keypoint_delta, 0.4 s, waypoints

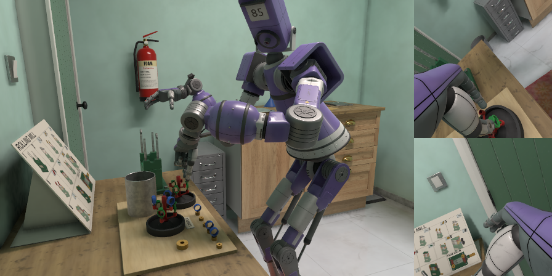R -213 145 1325, -24 49 -84, -97 -16 18, 96, tips 15 -12 123, 21 106 124, 4 106 125, -13 107 122. L -75 328 928, -12 99 -11, 29 -7 -96, 12, tips 15 -28 124, 15 -65 126, 6 -44 70, -10 -40 64. Base. Camera 1224, -1 22 98, 100 3 0

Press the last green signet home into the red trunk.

R500500500t500500500r500500500 L471500511542500504545502495t500500500i500499499m500500503r500500503 B500500500
